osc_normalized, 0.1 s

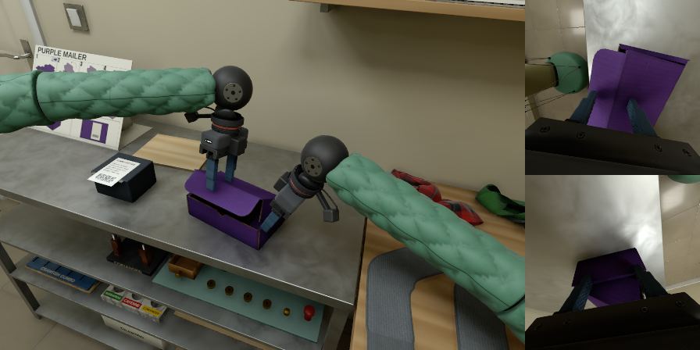R 765 -1 73, 9 41 -91, -97 23 1, 75. L 760 138 138, -20 4 -98, 96 -21 -21, 56. Base. Camera 242 -136 563, 78 26 -57, 35 -94 5

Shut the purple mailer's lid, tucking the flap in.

[0.000, 0.000, 0.000, 0.000, 0.000, 0.000, -0.37, 0.000, 0.000, 0.000, 0.000, 0.000, 0.000, -0.01, 0.000, 0.000, 0.000]
